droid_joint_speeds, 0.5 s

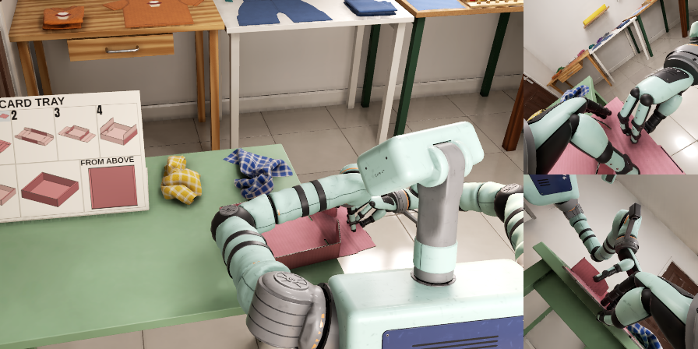R joints 90 43 -98 55 -135 -88 -95, 586 -48 6, -15 77 -62, -12 61 79, 8, tips 13 27 105, 18 46 106, 3 48 107. L joints 89 31 -62 98 76 -111 129, 590 -19 30, 3 -16 -99, -98 -19 0, 81, tips 12 10 103, 17 -86 105, 4 -90 106. Torso joints 125. Base. Camera -542 397 972, 81 -15 -57, -16 -99 3

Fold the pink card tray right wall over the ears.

[0.00, 0.00, 0.00, 0.00, 0.00, 0.00, 0.00, 1.00, 0.004, 0.024, -0.006, -0.001, -0.005, -0.007, 0.002, -0.010, -0.005, 0.00, 0.00, 0.00, 0.00, 0.00, 0.00, 0.00, 0.00, 0.000, 0.000, 0.000, 0.000, 0.000, 0.000, 0.000, 0.000, 0.000, 0.000, 0.000, 0.000, 0.000]
